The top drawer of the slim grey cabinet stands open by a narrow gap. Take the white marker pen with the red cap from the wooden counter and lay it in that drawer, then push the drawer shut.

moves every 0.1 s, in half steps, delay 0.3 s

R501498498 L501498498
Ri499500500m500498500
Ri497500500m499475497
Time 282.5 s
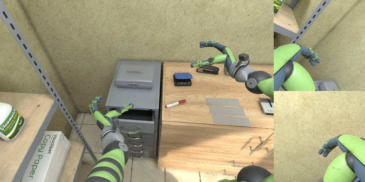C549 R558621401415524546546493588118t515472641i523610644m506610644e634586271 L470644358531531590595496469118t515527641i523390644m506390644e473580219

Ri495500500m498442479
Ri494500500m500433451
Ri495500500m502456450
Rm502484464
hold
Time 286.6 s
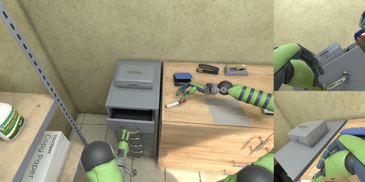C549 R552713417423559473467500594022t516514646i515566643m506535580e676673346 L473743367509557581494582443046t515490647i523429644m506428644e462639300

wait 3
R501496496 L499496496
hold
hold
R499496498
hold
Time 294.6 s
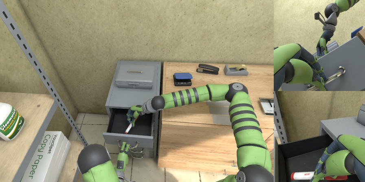C549 R479743390471592472431500572004t516526647i516555643m506537568e609675388 L472748354509557581494582443008t515471647i522448644m506447644e458645300

R501550498t500506500e492538498
R501536498
R501524498
R501516498t498505499i500499500
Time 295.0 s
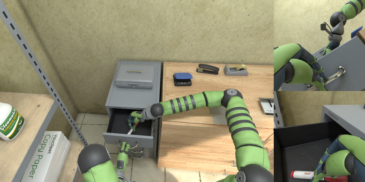C549 R479756390472592473431500572003t517527647i515553642m506536568e608683387 L472748354509557581494582443008t515471647i522447644m506447644e458645300

Rm501499499
Rm501499501
Rm500499502
Rm500499502
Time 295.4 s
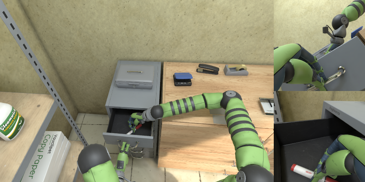C549 R479757390471592473431499572002t517527647i515551641m507536568e608686387 L472748354509557581494582443008t515471647i522447644m506447644e458645300

Rm500498502
R501498498500500500500m500498503
hold
hold
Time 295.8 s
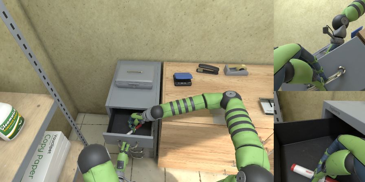C549 R479758390471592473431499572002t517527646i515552641m506535570e607686387 L472748354509557581494582443008t515471647i522447644m506447644e458645300

hold
Rt499507500i501496499
R501498498 Lt501484499i499511495
hold
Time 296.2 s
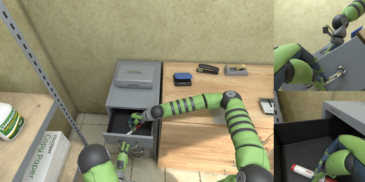C549 R479757390471592473431499572002t517527646i515553642m506535570e608686387 L472748354509557581494582443008t515471647i522447644m506447644e458645300

hold
hold
hold
hold
hold
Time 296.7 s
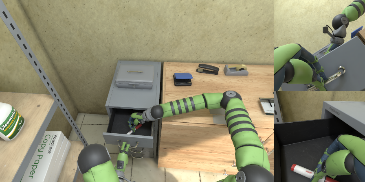C549 R479757390471592473431500572001t517527647i516553642m506535571e608685387 L472748354509557581494582443008t515471647i523447644m506447644e458645300

hold
Rt499505500i500497499
Rt500501500i500499500m500500501
Rt500499500i500501500m500500501
Rt500498500i500502500
Rt500498500i500502500
Rt499498500i500503500m500499500
Rt499494500i500506500m500499502
Rt498495500i500506501m500500503
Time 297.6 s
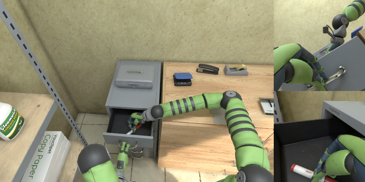C549 R479757390471592473431500572005t518525647i516555642m506535571e608685387 L472748354509557581494582443008t515471647i523447644m506447644e458645300

Rt498496500i500505501m501500503
Rt498498500m501500503
R501494498t498499500i499502501
R501484498501500498500m500500503
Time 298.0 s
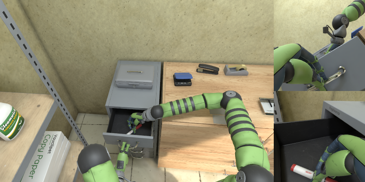C549 R479757390471592473431500572014t517519647i516562643m507534573e608686387 L472748354509557581494582443008t515471647i523448644m506447644e458645300

R501464498
R501426498m500500503
R501388496m500500503
R501360496
R499348498m500500503e511422499 L499498502
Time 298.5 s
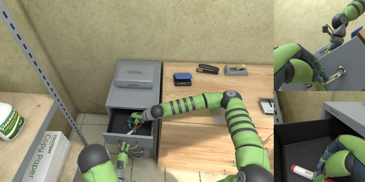C549 R479755390472592473431500572015t517519647i515563644m506534574e608683388 L472748354509557581494582443008t515471647i523448644m506447644e458645300

R499344496e505434497 L501500517
R501344496m500500503e505442495 L504500537
R510344494495500505500e517446492 L508498567
R523352494489500509500m500500503e539452488 L511498593
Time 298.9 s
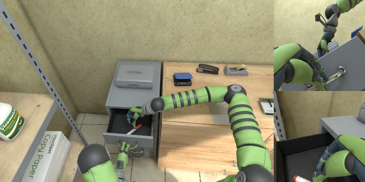C549 R479732390472592473431500572015t516519647i515563644m506534575e609670388 L472748355509558581494582443009t515471647i523448643m506447644e458645300

R543372489480500519500e567480484 L513498616
R562400487473500528500e593518479 L516498634
R574430482467500534500m501500503e612536472 L516498642
R578452481464500538500e621536464 L516498640
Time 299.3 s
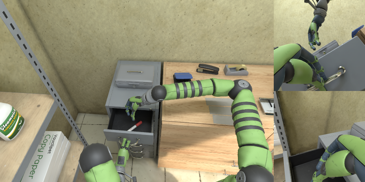C549 R481712389469590470431500572015t516519647i515563644m506535577e614663386 L473748364509557581494582443009t515471647i523448643m506447644e461645301

R572466481467500534500e609518460 L514498625t503484499i497511495m500507497
R563476485470500531500m500500503e592514462 L512498605
R548482487477500523500t498500499 L510498582
R534486491482500518500 L507498564
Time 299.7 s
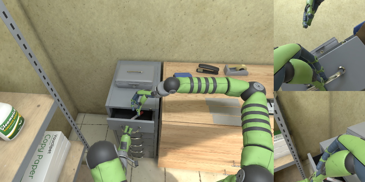C549 R492699386453576455431500572015t517519647i515563644m507535577e632667381 L476748387509558581494582443009t515471647i523448643m506447644e466647304

R521490493 L505498547
L503498532
L503498520
L501498511
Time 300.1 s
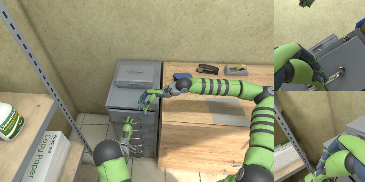C549 R498696384445566448431500572014t517520647i515563644m506535578e641670377 L477748398509558581494582443009t515471646i522448643m506447644e469650306

hold
hold
Rm500500503
hold
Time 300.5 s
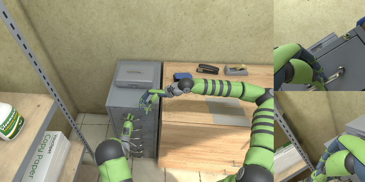C549 R499696384445564447431500572014t517520647i515563644m506535578e641670377 L477748401509558581494582443009t515472646i522448643m506447644e469651307

Rt499498499
hold
L501498498
Rm500499502
hold
Rm500499502
Rm500499503 L501498498
hold
Lt502483499i499510496
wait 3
L501498498
Rt499497498
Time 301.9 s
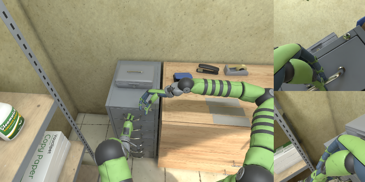C549 R499696384445564447431500572010t517523647i515563644m506534582e641670377 L477748401509557581494582443010t515472646i523448644m506447644e469650307

hold
Lt501492500i499505498m500504498
Lt500501500i500501500m500501500
Li500499500m500499500
Lt500501500i500498500m500498500
Lt500502500i500498499m500498499
Lt500503500i500497499m500497499
Lt500509500i500492500m500491500
Li500492501
Lt500505500
Lt500501500m500499500
L498494491
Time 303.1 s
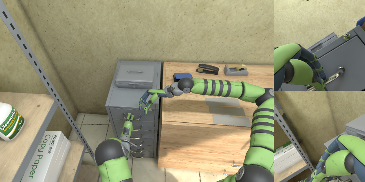C549 R499696384445564447431500572010t517524647i515563644m506534582e641670377 L477748401509558581494582443025t514479647i523440643m506439644e469651307

L498486479
L493472452
L491456416
L488446395
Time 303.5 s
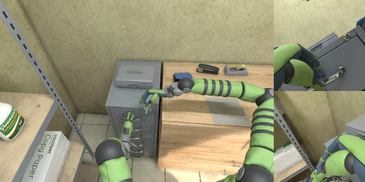C549 R499696384445564447431500572010t517524647i515563644m506534582e641670377 L477747400509557581494582443030t514482647i523437644m506436644e469650306

L488444390
L490450406
L490462424
L494474448
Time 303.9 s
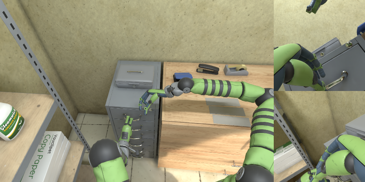C549 R499696384445564447431500572010t517524647i515563644m506534582e641671377 L475740385509557581494582443030t514482647i523437644m506436644e466640302

L496484470
hold
hold
hold
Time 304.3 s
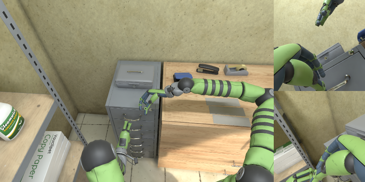C549 R499696384445564447431500572010t517524647i515563644m506534582e641671377 L474736378509557581494582443030t514482647i523437644m506436644e464634298

hold
hold
Rm499500502
hold
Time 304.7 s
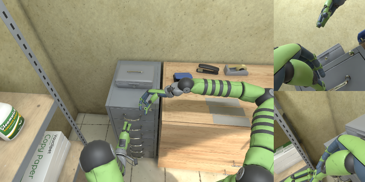C549 R498696384445564447431500572010t517524647i515563644m506534582e641670377 L474736377509557581494582443030t514482647i523437644m506436644e464634298

Rm500500501
hold
hold
hold
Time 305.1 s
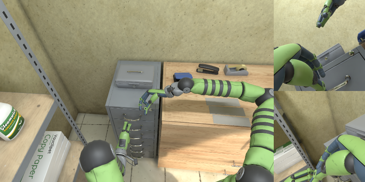C549 R499696384445564447431500572010t517524647i515563644m506534583e641670377 L474736377509557581494582443030t514482647i523437644m506436644e464634298

hold
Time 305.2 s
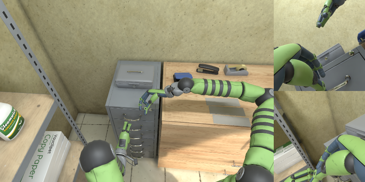C549 R499696384445564447431500572010t517524647i515563644m506534583e641670377 L474736377509557581494582443030t514482647i523437644m506436644e464634298

hold
hold
hold
hold
hold
hold
hold
Rt498495499
hold
hold
hold
Rt499496499
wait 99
Rt499496498
hold
hold
hold
hold
hold
hold
hold
hold
hold
hold
hold
hold
Rt499495499
done
